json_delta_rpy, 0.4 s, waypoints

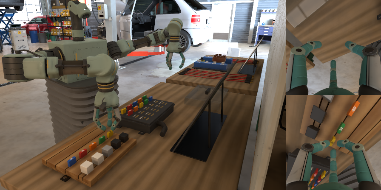R 515 -192 930, 0 0 -100, -97 -24 0, 23, tips 0 -20 146, 17 10 146, -17 10 147. L 360 441 1041, 0 0 -100, 24 -97 0, 71, tips 0 43 146, 37 -22 146, -37 -22 146. Base. Camera 1135 -645 1334, -65 68 -34, 72 69 -1

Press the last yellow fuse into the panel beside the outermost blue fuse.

{"right": {"position": {"x": -0.8, "y": 0.6, "z": -26.6}, "rotation": {"roll": -0.1, "pitch": 0.1, "yaw": 0.5}, "grip": 0.10, "thumb": {"thumb_x": 0.0, "thumb_y": 5.0, "thumb_z": 0.0}, "index": {"index_x": -3.0, "index_y": -2.0, "index_z": 0.0}, "middle": {"middle_x": 4.0, "middle_y": -2.0, "middle_z": 0.0}}, "left": {"position": {"x": 0.1, "y": 0.0, "z": -0.1}, "index": {"index_x": 0.3, "index_y": -0.2, "index_z": 0.0}, "middle": {"middle_x": -0.3, "middle_y": -0.2, "middle_z": 0.0}}, "base": {"forward": -0.1, "left": 0.2, "turn_left": 0.0}}
